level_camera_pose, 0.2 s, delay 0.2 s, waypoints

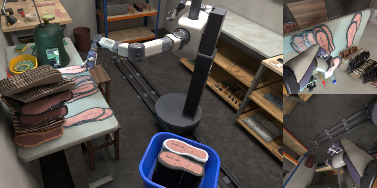R 327 821 2214, -68 32 66, 23 95 -22, 21, tips 15 28 125, 21 65 125, 4 65 126, -12 65 121, -27 67 109. L -323 788 1146, -56 -1 -83, -11 -99 9, 0, tips 15 -37 125, 22 -52 126, 4 -51 124, -12 -48 122, -27 -49 109. Base. Camera 1706, 4 65 76, 100 -6 0
R582705803432532566523595478021t500500500i500500500m500500500r500500500l500500500 L419697536444499417489401509000t500500500i500500500m500500500r500500500l500500500 B500500500

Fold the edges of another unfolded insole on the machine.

R582705804432532566523595478022r500499500 L410698539436491424496401515000t500485495i499508497m500502499r500502499l499499500
